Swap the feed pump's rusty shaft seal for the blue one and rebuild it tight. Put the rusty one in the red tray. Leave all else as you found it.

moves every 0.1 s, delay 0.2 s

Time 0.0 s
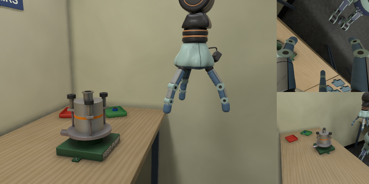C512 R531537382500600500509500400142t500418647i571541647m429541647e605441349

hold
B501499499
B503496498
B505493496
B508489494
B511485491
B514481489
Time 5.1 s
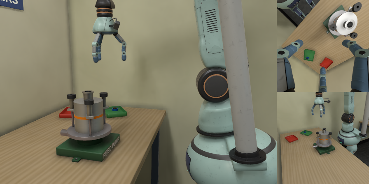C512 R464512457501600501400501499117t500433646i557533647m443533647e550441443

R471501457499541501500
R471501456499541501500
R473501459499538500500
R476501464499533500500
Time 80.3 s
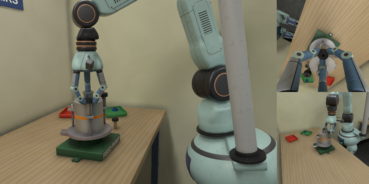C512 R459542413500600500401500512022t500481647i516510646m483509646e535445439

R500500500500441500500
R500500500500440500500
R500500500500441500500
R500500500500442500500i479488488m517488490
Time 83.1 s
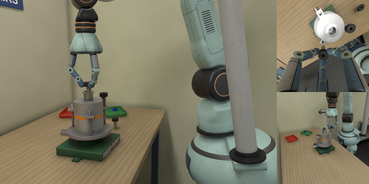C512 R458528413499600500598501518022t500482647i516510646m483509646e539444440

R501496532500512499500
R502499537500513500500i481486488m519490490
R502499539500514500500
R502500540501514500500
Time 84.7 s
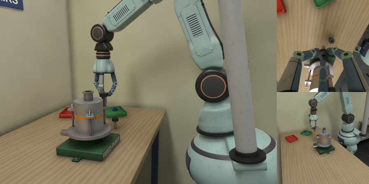C512 R461554478500600499581499441022t500482647i517510646m483510646e532446449

R501535528501510501500
R500531517501506500500
R500528508501503500500
R500523503
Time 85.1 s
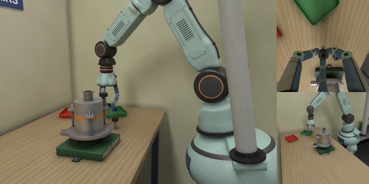C512 R461569492500600499569500428022t500482647i517510646m483510646e522452457

R500518501
R500512500t501514494i483488490m515492492
R500507500t501511496i486490492m512493494
R500504500t501511495
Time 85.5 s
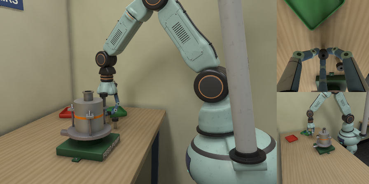C512 R461579494500600500568500427022t500482647i517510646m483510646e517456461

Rt501513495i485490491m514492493
R500503500t501514494i483489490m516491492
Rt501516492i481488488m518490490
Ri480487488
Rt501516492
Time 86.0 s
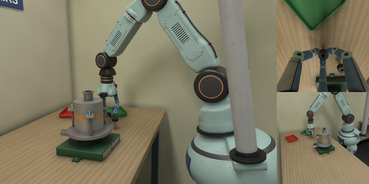C512 R461580494499600500568501427022t500481647i517510646m483510646e516457461

Rt500512495i485490492m514492493
Rt500504499i495496498m505497498
Rt500499500i501500500m499500500
Rt500497500i503501500m497501500
Rt500495500i504502500m496502500
Rt500492500i506503500m494504500
Rt500494499i504502500m496503500
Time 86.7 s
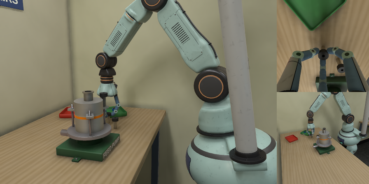C512 R461580494500600500568501427026t500480647i519511646m481511646e516457461

Rt500497500m498501501
hold
hold
R500495500
R500489500500501500500
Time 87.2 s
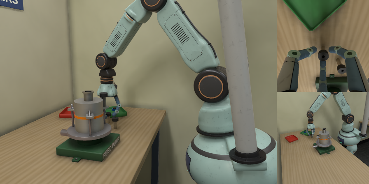C512 R461580494500600500568500427038t500472647i523513646m476514647e515457461

R501477500500504500500
R501464499500509500500
R500456497500522500500
R500455494500535500500
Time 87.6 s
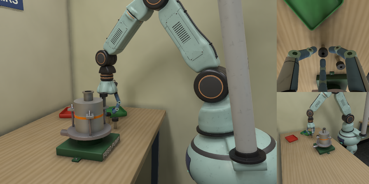C512 R461575494500600500566500425038t500473647i524513646m477513647e518455460

R501456489499543499500
R501455485499548499500
R501457483500551500500
R502461482500551500500
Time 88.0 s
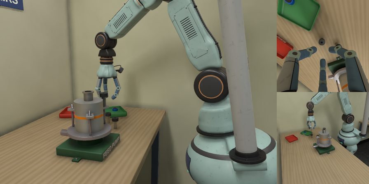C512 R461556491499600500525500403038t500473647i524513646m477513647e528449454

R502471482500552499500
R501483482499551499500
R500492483499551500500
R501497482500551500500
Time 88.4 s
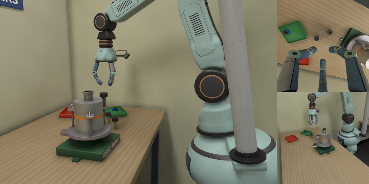C512 R462539483499600501450500414038t500473647i524513646m477513647e536445448

R502500482500551500500
R501501483500551500500
R501500483500552500500
R502500482499552500500
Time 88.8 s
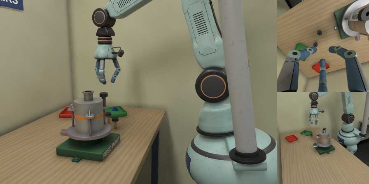C512 R463537475500600501404500473038t500473647i524513646m477513647e540444446

R502500482499551500500
R501500483500550500500
R501501482500551500500
R502501482500551500500
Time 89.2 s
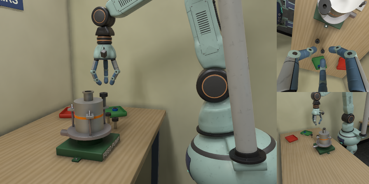C512 R463537467500600500413500548038t500473647i524513646m477513647e542443445

R502500482500552500500
R501499483500551500500
R501500482500551500500
R502500482500551500500
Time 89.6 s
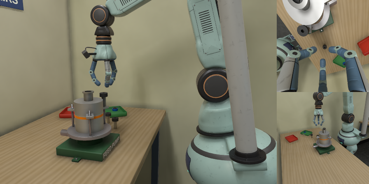C512 R464537459500600501471499596038t500473647i524513646m477513647e544442444

R502500483500551501500
R501500483500551501500
R501500482499551500500
R501500482499550500500
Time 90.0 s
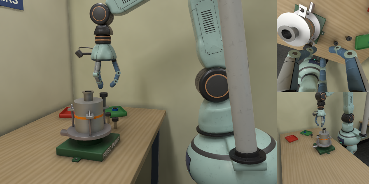C512 R465537452500600501547500588038t500473647i524513646m477513647e546442443

R501500483500542500500
R502500485500531500500
R501501488500518500500
R500503492500507500500
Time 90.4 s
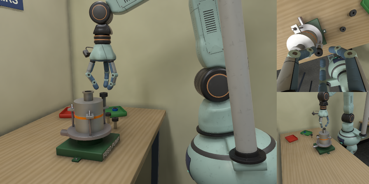C512 R465537444500600500593500536038t500473647i524513646m477513647e547442443

R500509496
R500514498
R500513500
R500509500t500506500i496498501m505497500
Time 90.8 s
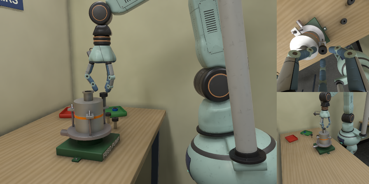C512 R466539440500600500598500520038t500473647i524513646m477513647e546442443

R500504500
R500501500t500506500i496498500m505497500
Rt500506500i494497500m505497500
Rt500506500m505497500
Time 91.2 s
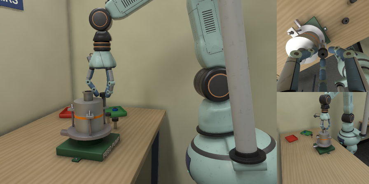C512 R466543440500600500598500520031t500477647i521512647m480512647e545442443

Rt500500499i499500499m505497499
Rt500507497i492495496m508495496
Rt500514493i484490491m515491491
hold
hold
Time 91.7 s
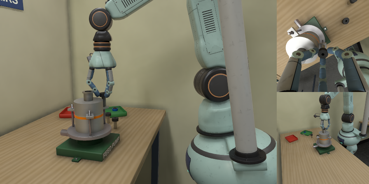C512 R466543440500600500598500520024t500480647i518511647m484509647e545442443

R500500500500486500500t500516493i482489490m517490490
R500500500500469500500i482488489m518489489
R500499500500456500500t500516492
R500499500500446500500t500517492i481487488m520488488
R500499500500442500500t500519490i478485486m522487485
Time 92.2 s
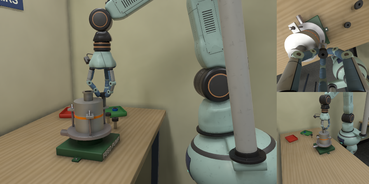C512 R466543440500600500591500542022t500481647i517511646m484509647e544442443

R500499500500441500500t500521489i476484484m524485483
R500499500499442500500t500522488i475483483m525484482
R500499500499442500500
R500499499500441500500
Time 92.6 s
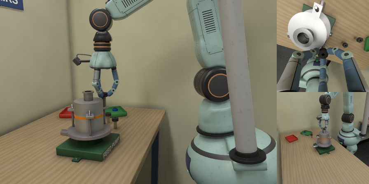C512 R466543440499600500529500596022t500481646i517511646m485510646e545442443

R500499499500440500500
R500499499500442500500
R500499499500440500500
R500499499500441500500
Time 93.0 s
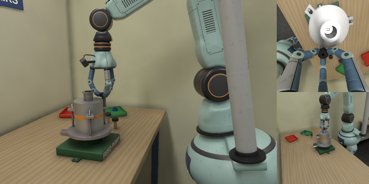C512 R466543440499600500444500583022t500482646i517511646m485510646e545442443

R500499499500442499500
R500499499500441499500
R501499499500441500500
R501499499500441500500
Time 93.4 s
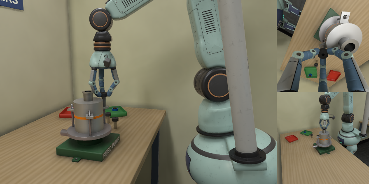C512 R465543440499600500400499508022t500481646i516511646m485509646e545442443

R501499499500440500500t500521489i476482483
R501499499500441499500
R501499499500440499500
R501499499500440500500
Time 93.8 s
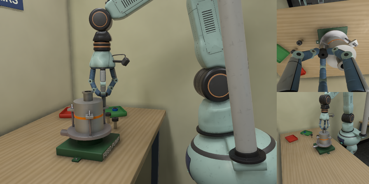C512 R465543440499600500431500428022t500481646i516511646m484509646e545442443

R502499499500441500500
R502499500500441500500
R501500500500440500500i477482483
R501500500500440500500
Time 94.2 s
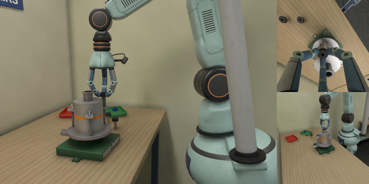C512 R465543440499600500513500401022t500481646i516510646m484509646e545442443

R501499500500442499500t500517492i482486489m519488488
R501499500500448499500t500506498i493495497m507495497
R501500500500459500500t500499500i501501500m499500500
R500500500500474500500t500497500i502502500m497502500
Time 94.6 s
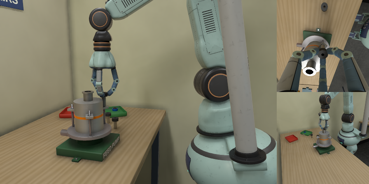C512 R466543440500600500586500449022t500481647i517510646m484509646e544442443

R500499500500491500500t500496500i504502500m496503500
R500496500500514500500t500494499i506503499m494505499
R500493500500534500500i505502500m495503500
R500495500500548500500t500498500i502501500
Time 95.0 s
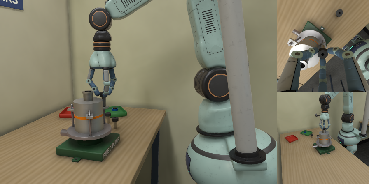C512 R466542440500600500599500487029t500477647i519512647m481510647e545442443

R500499500500555500500
R500500500500558500500
R500500500500560500500
R500500500500559500500
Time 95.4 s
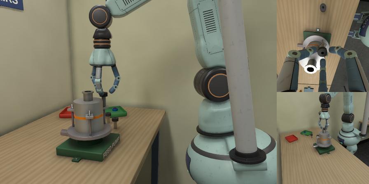C512 R466541440500600500571500430038t500473647i523514646m477513647e545442443

R499501500500560500500
R499501500500559500500
R500500500500559500500
R501499500500559499500
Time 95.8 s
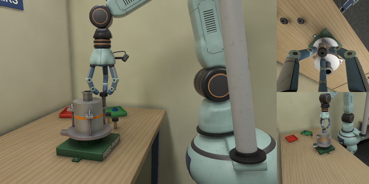C512 R466541440499600500488500401037t500473647i523514646m477513646e546442443

R500500500500559499500
R499500500500559500500
R500500500500559500500
R501500500500560500500
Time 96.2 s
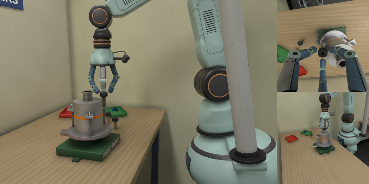C512 R466541440500600500415500447038t500473647i523514646m477513647e545442443

R500500500501559500500
R500500500501558500500
R499501500500558500500
R500500500500558500500
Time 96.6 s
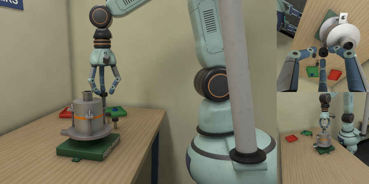C512 R466540440500600500406500533037t500473647i523512646m477513647e546442443

R500500500500559500500
R500500500500560500500
R500500500500559500500
R500500500500559500500
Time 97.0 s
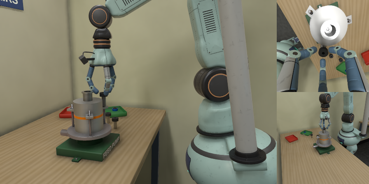C512 R466541440500600500466500594037t500473647i523513646m477513647e545442443

R500500500501559500500
R500500500501560500500
R500500500500557500500
R500503500500549500500
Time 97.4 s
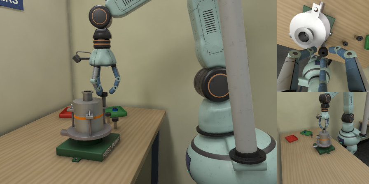C512 R466541440500600500552500585037t500473647i523513646m477513647e545442443

R500506500501537500500t500506500i496498500m504498500
R500505500501523500500
R500502500500510500500t500506500i496497500m504498500
Rt500506500i496497500m504498500
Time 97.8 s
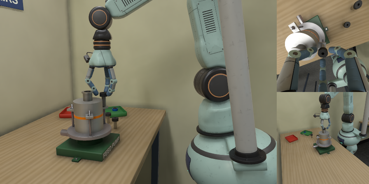C512 R466542440500600500596500529035t500475647i522513646m477513647e545442443

Rt500500499i496497500m504498500
R501501500500500500500t500500499i501500500m504497500
Ri501500500m502499500
R500500500500498500500t500511496i490494495m509495495
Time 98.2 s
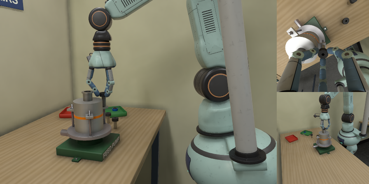C512 R465542440500600500598500520026t500479647i518511647m482510647e544442443

R500500500500486500500t500517493i481490490m516492491
R500500500500471500500t500514495i485491493m513493493
R500500500500456500500t500514494i485490492m515493492
R500500500500446500500t500514494i484489491m515492492
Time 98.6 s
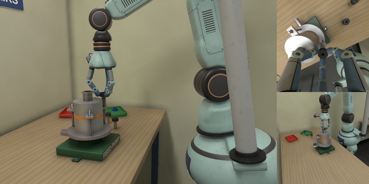C512 R466543440500600500596500528023t500480646i517510646m484509646e545442443

R500500500499441500500t500515493i482488490m517491490
R500500500499441500500t500516492i481486488m519490489
R500500500500441500500t500517492i480486488m520490488
R500500500500441500500
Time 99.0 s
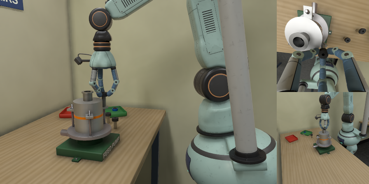C512 R466543440500600500550500587022t500481646i517511646m484509646e545442443

R500499500500441500500
R500499500500442500500
R499500500499442500500
R499500499499441500500t500516493i481485488
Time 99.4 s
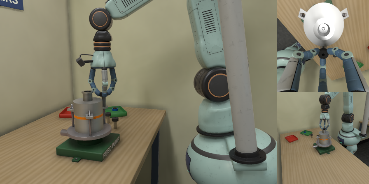C512 R466543440500600500463500593022t500482646i517511646m484509646e545442443

R500499499500441500500
R500500499500441500500
R500500499500442500500
R500499499500442500500
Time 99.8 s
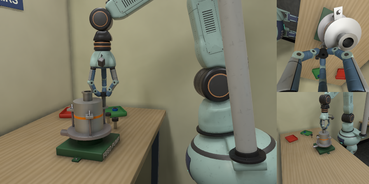C512 R466542440499600500404499529022t500482646i517511646m484509646e545442443

R500500498500441500500
R501500498500440500500t500516492i482484488m520491488
R501500499500440500500
R501500499500441499500
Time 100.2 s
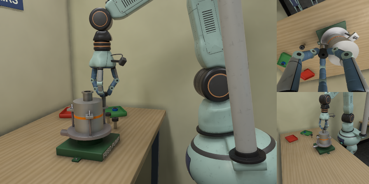C512 R465542440499600500417499445022t500481647i516511646m484509646e545442443

R501500499500442499500
R501500499500441500500
R502500499500440500500
R502500499500441500500
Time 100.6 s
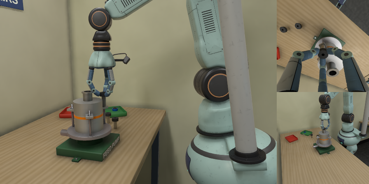C512 R465542440500600500491500400022t500481647i517510646m484509646e544442443

R502500500500440500500
R502499500500443500500t500513494i486488492m515494492
R501500500500448499500t500504498i495496498m505498498
R501500501500458499500t500499500i501501500m499501500
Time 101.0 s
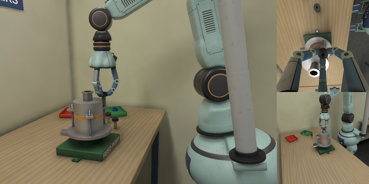C512 R465542440499600500572501431022t500481647i517510646m484509646e545442443

R501500501499474500500t500497500i502502500m497502500
R501499500t500496500i504502500m496503500
R500496500500514500500t500494500i506503500m495504500
R500494500501534500500i504502500
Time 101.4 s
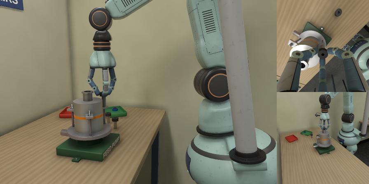C512 R466542440500600500599500486026t500478647i518511647m482509646e545442443

R500495500500547500500t500498500
R500498500500555500500
R500500500500559500500
R500500500500558500500
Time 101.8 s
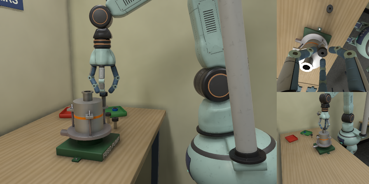C512 R466540440499600500584501446037t500473647i523514647m477513646e546442443

R500500500500559500500
R500500500500560500500
R500500500500559499500
R500500500500558500500
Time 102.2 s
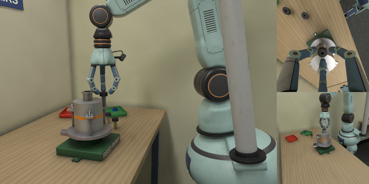C512 R466540440499600500512500401037t500473647i523514647m477513646e546442443

R499501500500559500500
R500500500500559500500
R500500500500559500500
R500500500500558500500
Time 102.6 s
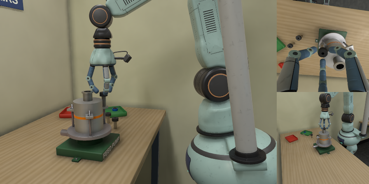C512 R466540440500600500430500429037t500473647i523514647m477513646e546442443

R500500500500560500500
R500500500500559500500
R500500500500558500500
R500500500500559500500
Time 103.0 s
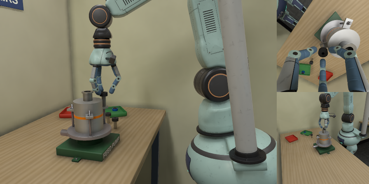C512 R466540440500600500401500511037t500473647i523513647m477513646e546442443

R500500500500558500500
R500500500500559500500
R500500500500559500500
R500500500501559500500
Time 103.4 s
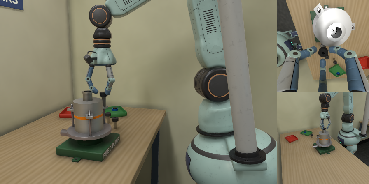C512 R466540440500600500446500584037t500473647i523513646m477513646e546442443

R500500500501559500500
R500500500500559500500
R500500500500559500500
R500501500500558500500
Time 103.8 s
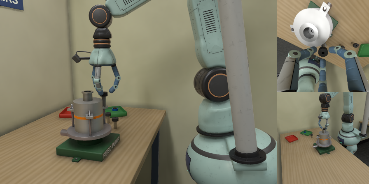C512 R466540440500600500532500595037t500473647i523513646m477513646e546442443

R500503500500549500500
R500505500500538500500t500506499i496498500m503498500
R500505500501522500500
R500503500501510500500t500506500i496498500m503498501
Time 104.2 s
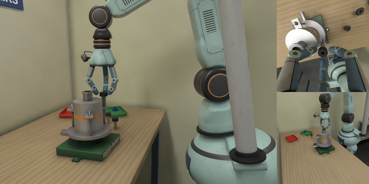C512 R466541440500600500591500540037t500473647i523513646m477513646e545442443

R500501500500503500500t500504500i496497500m503498500
Rt500499500i496497500m504498500
Ri500499500m505498500
Ri501500500m504498500
